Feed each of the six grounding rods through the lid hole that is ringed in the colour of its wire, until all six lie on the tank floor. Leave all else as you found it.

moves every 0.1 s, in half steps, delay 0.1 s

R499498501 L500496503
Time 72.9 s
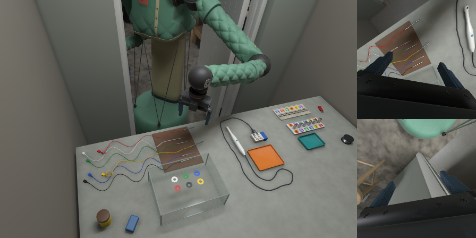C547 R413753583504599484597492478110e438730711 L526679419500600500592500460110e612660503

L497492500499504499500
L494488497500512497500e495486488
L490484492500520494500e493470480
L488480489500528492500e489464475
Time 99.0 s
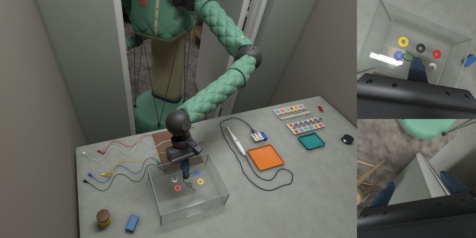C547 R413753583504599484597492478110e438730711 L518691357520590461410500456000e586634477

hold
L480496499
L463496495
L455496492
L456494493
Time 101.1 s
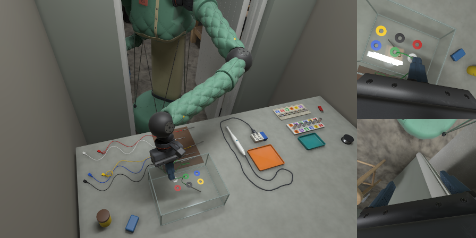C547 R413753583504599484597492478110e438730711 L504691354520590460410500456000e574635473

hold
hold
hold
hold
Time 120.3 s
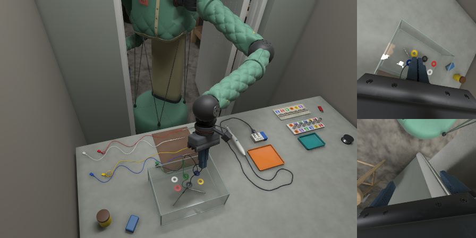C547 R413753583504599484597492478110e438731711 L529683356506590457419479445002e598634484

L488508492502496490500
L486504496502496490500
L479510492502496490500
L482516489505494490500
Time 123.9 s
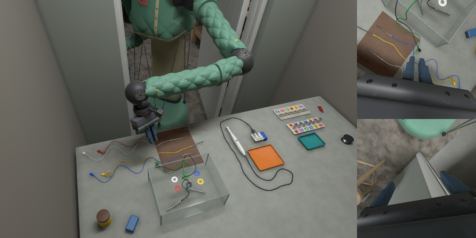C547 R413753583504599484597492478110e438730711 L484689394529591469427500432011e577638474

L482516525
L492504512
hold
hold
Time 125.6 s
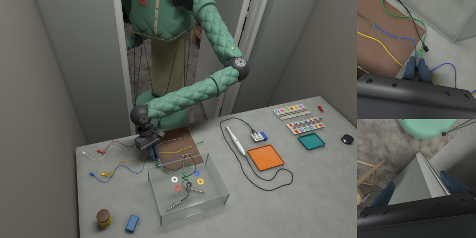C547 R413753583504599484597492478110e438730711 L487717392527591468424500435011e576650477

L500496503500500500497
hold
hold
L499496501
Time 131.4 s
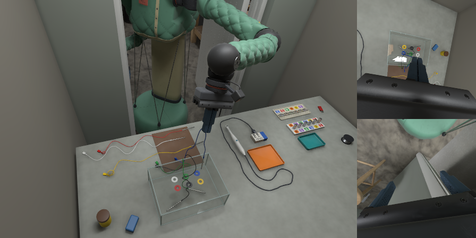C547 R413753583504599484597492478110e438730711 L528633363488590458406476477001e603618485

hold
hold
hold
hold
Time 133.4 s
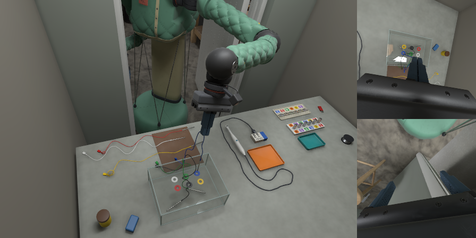C547 R413753583504599484597492478110e438730711 L527637363488590458406476477001e604620486

hold
L503498503
L503500503
L503504503
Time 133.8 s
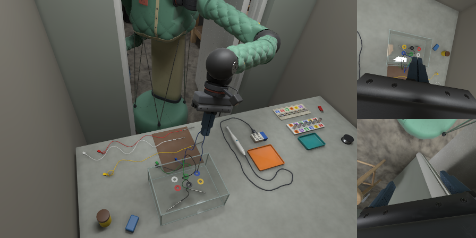C547 R413753583504599484597492478110e438730711 L527637363488590458406476477001e604620486

L500508503
L497516503
L496522504
L496532504500498500500
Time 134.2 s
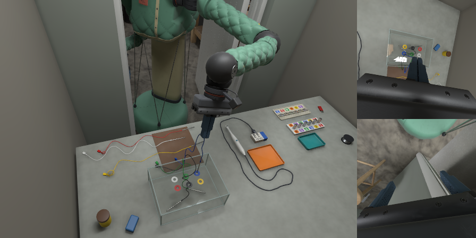C547 R413753583504599484597492478110e438730711 L527640363488590458406476477001e604621486

L503536506500494500500
L525530513500490500500
L550518522500490500500
L566518540499490501500
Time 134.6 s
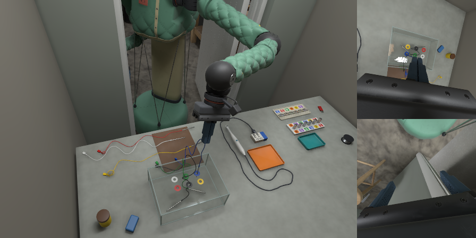C547 R413753583504599484597492478110e438730711 L531648364490590457407476472001e607623488

L572528553500492500500e565502552
L567540553500492500500e560498548
L542562538500492500500
L488620495500494500500
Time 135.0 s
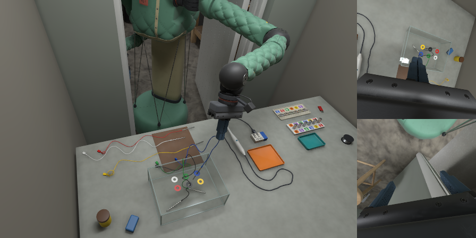C547 R413753583504599484597492478110e438730711 L545656374492590456409476466001e620623499

L440662457
L443624457503498494500
L470554479502496490500
L485508492499494490500
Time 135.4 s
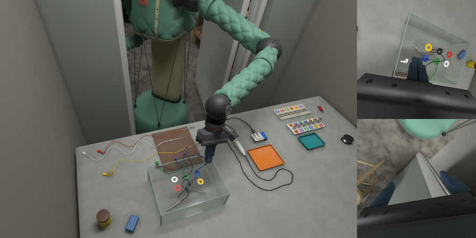C547 R413753582504599484597492478110e438731710 L537683367496591458410479463000e613633494

L482504495499496490500
L481510490501496489500
R500500500 L479518489502496487500
L483520491502494487500
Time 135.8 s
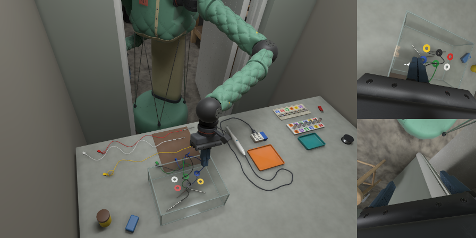C547 R413753584504599484597492478110e438731711 L534686365504591458410486460001e607634490

L485518492501494489500
L488514492501496489500
L485510492501496489500
L486504494501494489500
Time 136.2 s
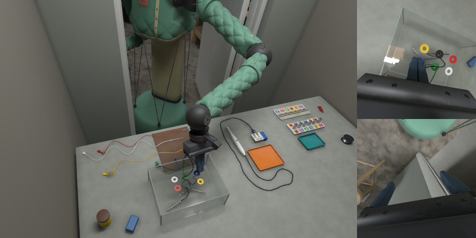C547 R414753583504599484597492478110e438731711 L531691362513590460410494457000e601636486

L485500492501496489500
L490498495
hold
hold
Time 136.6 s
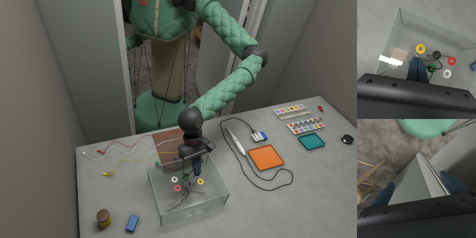C547 R413753583504599484597492478110e438731711 L529691361520590461411500454000e595636482

hold
hold
hold
hold
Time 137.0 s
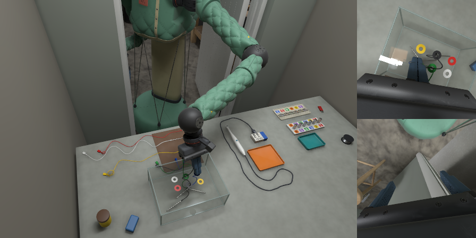C547 R414753583504599484597492478110e438731711 L529691361520590460411500454000e595636482

R499498501
hold
hold
hold
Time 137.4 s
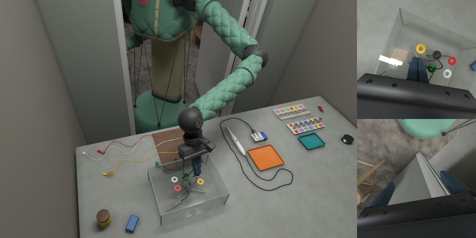C547 R413753583504599484597492478110e438731711 L529691361520590460411500454000e595636482

hold
hold
hold
L498496504499500499508
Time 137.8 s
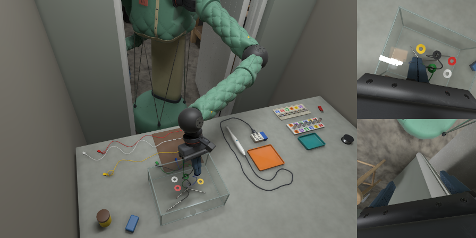C547 R413753583504599484597492478110e438731711 L529691361520590460411500454000e595636482

hold
hold
hold
L499494501500498500505
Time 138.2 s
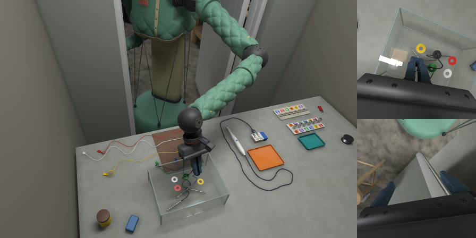C547 R413753583504599484597492478110e438731711 L529692361520589460411500454007e595636482

L497478508e493492495
L490460519501496501500e497486497
L477442537501494501500e500484497
L459436556501492501500e499486496
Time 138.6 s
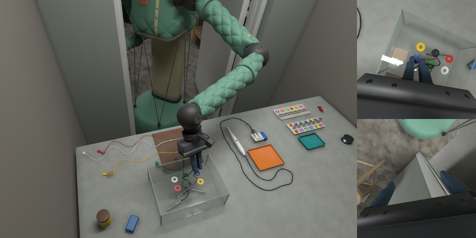C547 R413753583504599484597492478110e438730711 L526685365521590461412500452012e596633483

L440448568500490500500e496488496
L428476576501490499500
L421492577503492500500
L419492578503490503500
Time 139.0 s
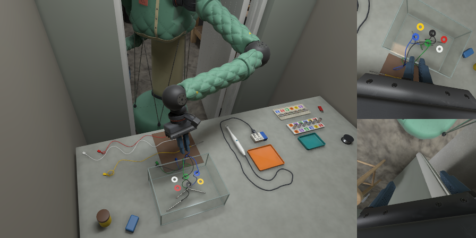C547 R413753583504599484597492478110e438730711 L514679378523590463415500447012e596632482

L418494579501490501500
L418496579503490500500
L421502579503490500500
L422510578503490500500
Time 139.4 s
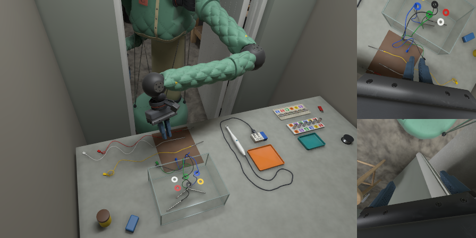C547 R413753583504599484597492478110e438730711 L496678394525591466420499441012e590634479

L421524577503490500500e456518484
L422534575501490501500
L428540570501492501500
L430544569501492501500
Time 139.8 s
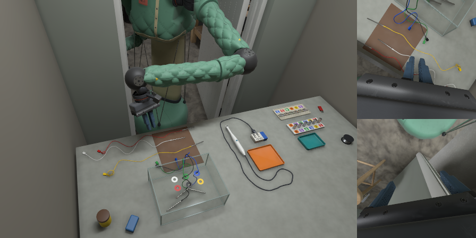C547 R413753583504599484597492478110e438730711 L478686411527591469424500435012e580640476

L443538557501492501500
L460528542
L479514524
L492502510500498500500
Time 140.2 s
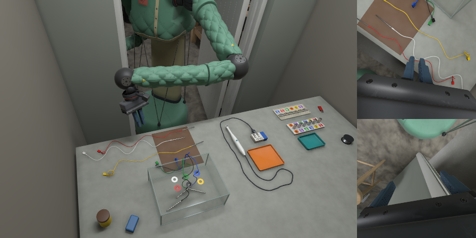C547 R413753583504599484597492478110e438730711 L469693420527591470427500432012e574645475

hold
hold
hold
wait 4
L506516497
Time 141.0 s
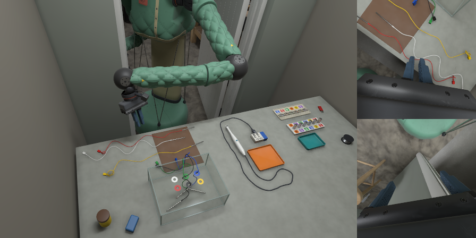C547 R413753583504599484597492478110e438730711 L468693420527592470427500431012e573645474

L512540492
L519566488501498499500
L523582484
L521570487500498500500
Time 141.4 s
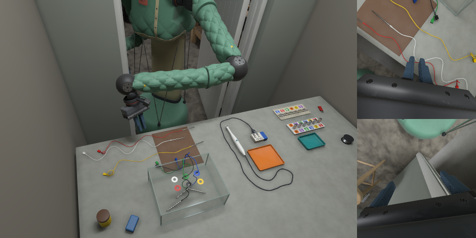C547 R413753583504599484597492478110e438730711 L472704418528592472428501431012e575650476

L515548492
L506528497
L504520499
L503516500
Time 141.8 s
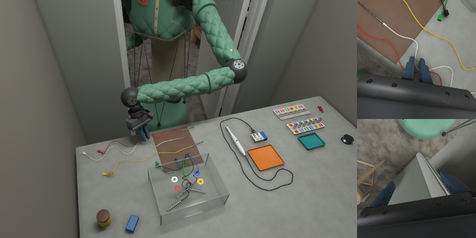C547 R413753583504599484597492478110e438730711 L474714416528592472428500430012e575653478

L503516500
Le496500498
hold
hold
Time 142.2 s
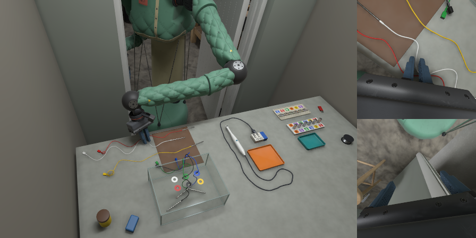C547 R413753583504599484597492478110e438730711 L475717415528592472428500430012e576654478

L500498503500500500497
hold
hold
L499496501499500499496
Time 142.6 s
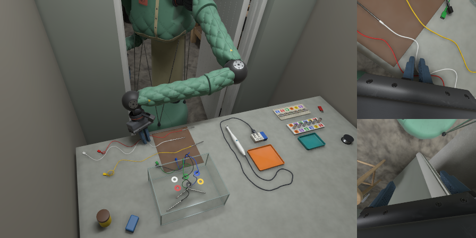C547 R413753583504599484597492478110e438730711 L475717415528592471428500430011e576654478

hold
L500496503500500500497
hold
L500498503
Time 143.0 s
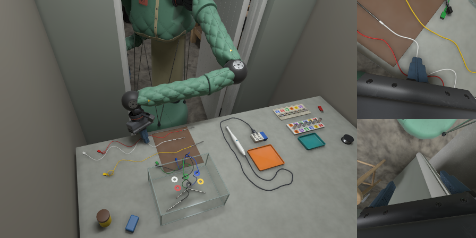C547 R413753583504599484597492478110e438730711 L475717415528591471428500430000e575654478

hold
hold
L500500503500500500509
hold
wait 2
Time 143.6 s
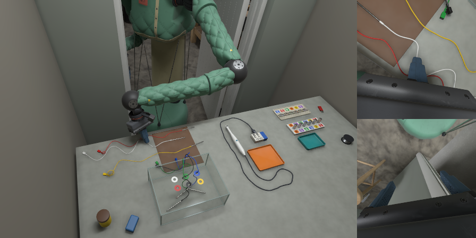C547 R413753583504599484597492478110e438730711 L475717415528592471428500430003e576654478

hold
L500498503
L500496503500500500497
hold
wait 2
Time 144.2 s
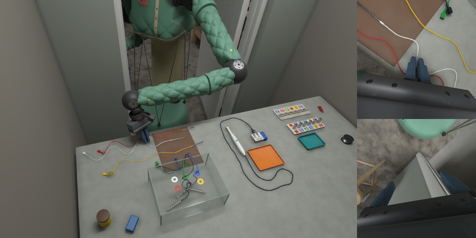C547 R413753583504599484597492478110e438730711 L475717415528592471428500430000e576654478

hold
hold
hold
L499498501500500500509
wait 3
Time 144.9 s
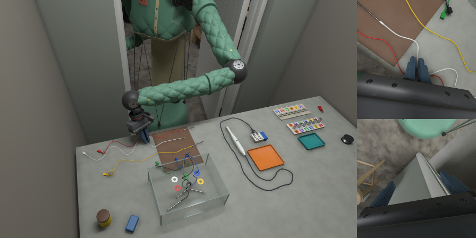C547 R413753583504599484597492478110e438730711 L475717415528592471428500430008e576654478

hold
hold
L500498503500500500497
hold
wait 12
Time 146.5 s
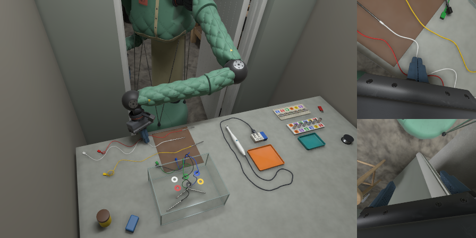C547 R413753583504599484597492478110e438730711 L475717415528592471428500430000e576654478

hold
hold
L500498503500500500509
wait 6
L499500501
hold
hold
L499500501499500499497
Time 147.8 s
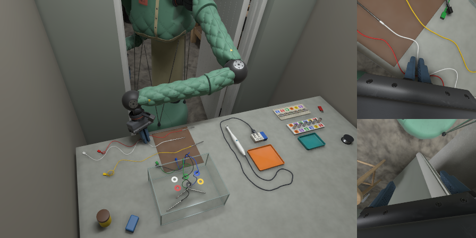C547 R413753583504599484597492478110e438730711 L475717415528592471428500430008e576654478

hold
hold
hold
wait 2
L500494503500500500511
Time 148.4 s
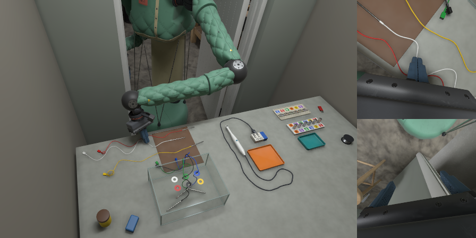C547 R413753583504599484597492478110e438730711 L475717415528591471428500430000e575654478

L500490503
L499488501
L499486501
hold
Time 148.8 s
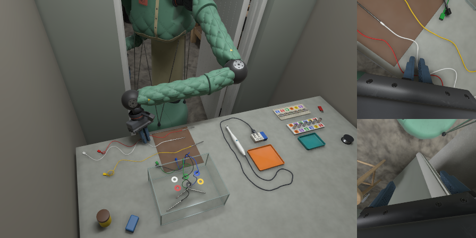C547 R413753583504599484597492478110e438730711 L475716415528591471428500430011e575653478

hold
hold
L499498501500494500500
L499500501500488500500
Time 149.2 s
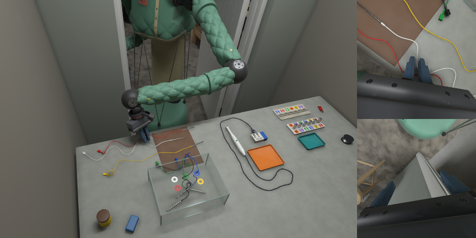C547 R413753583504599484597492478110e438730711 L475715415529591472429500429011e575653478

L497500500500484500500
L497502500500484500500
L496504501500490500500
L499506501
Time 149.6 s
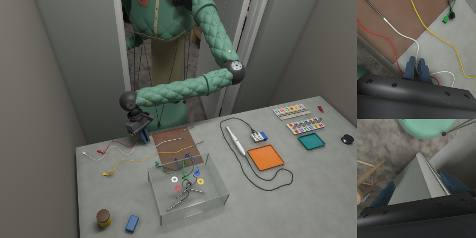C547 R413753583504599484597492478110e438730711 L475717415531592475437500423011e573654477

hold
L500498503
L499498501499500501497
hold
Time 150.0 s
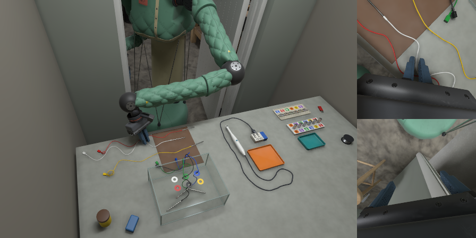C547 R413753583504599484597492478110e438730711 L474717415531592475437500422011e573655477

hold
L499498501499500499497
hold
L499498501500500500500
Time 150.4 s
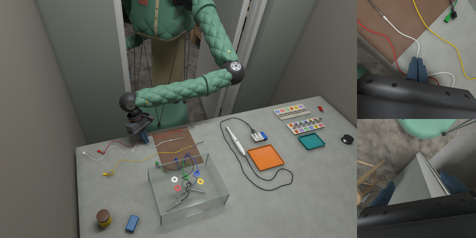C547 R413753583504599484597492478110e438730711 L474717415532591474437500422001e573655477

hold
hold
L500494503
L500486503
L503472506
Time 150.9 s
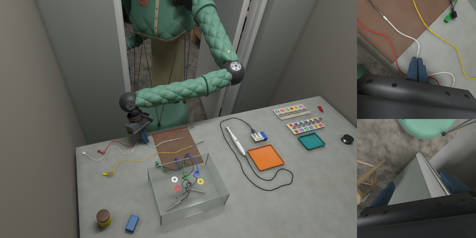C547 R413753583504599484597492478110e438730711 L475717415532591475437500422001e573655477

L508458509
L514446509499500501500
L519436510498502504500
L529424509497504506500
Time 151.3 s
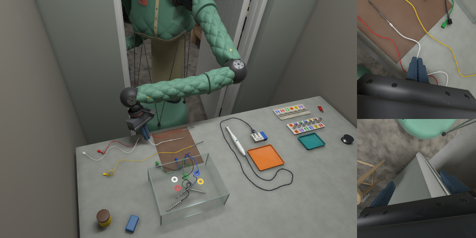C547 R413753583504599484597492478110e438730711 L476710416531591474437499422001e576652477

L533414510495504507500e548460508
L541402509497504508500
L542400508497504508500
L544396504495502507500
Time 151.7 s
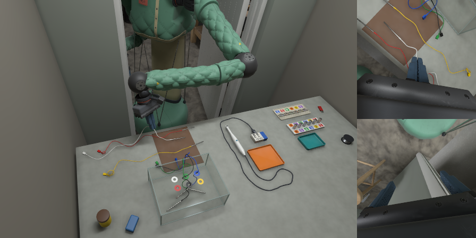C547 R413753583504599484597492478110e438730711 L484692418525592471435494424001e587644480

L541396501495502507500
L534394496497504508500
L529392493497504508500
L522390488495504507500e521458505
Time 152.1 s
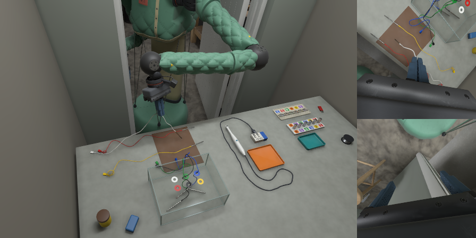C547 R413753583504599484597492478110e438730711 L493667417518593467434486426001e598633484

L518394481495504507500
L513400467495504507500
L511414455495504507500
L510426442497504508500
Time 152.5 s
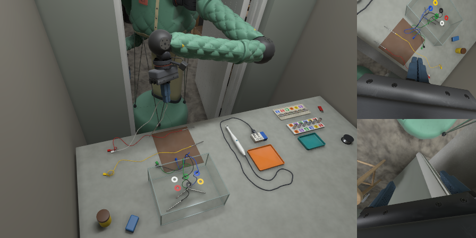C547 R413753583504599484597492478110e438730711 L497648412513592464432481429001e600627484

L509440433495504510500
L510452418494504508500
L512466411493502507500
L514480402494502508500
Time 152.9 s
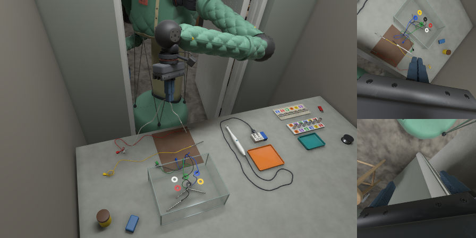C547 R413753583504599484597492478110e438730711 L499635397505592461432475431001e597624482

L515492397494504508500e472496484
L514498399494504508500
L513498410493504507500
L511498420494504505500
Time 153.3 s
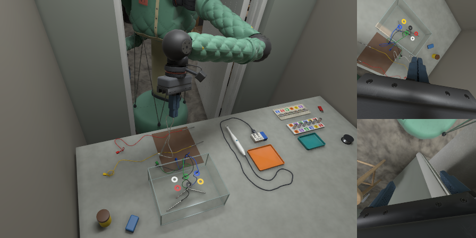C547 R413753583504599484597492478110e438730711 L503633375499591458432469434001e592622479

L509498433
L508498447497500503500
L503498462
L504498475
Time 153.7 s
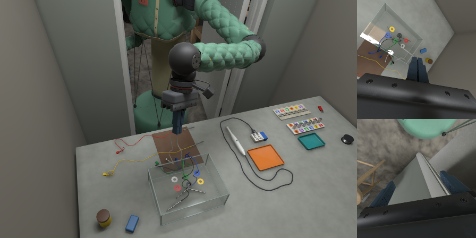C547 R413753583504599484597492478110e438730711 L505634360495590456432465436001e585622476

L501498486
hold
hold
hold
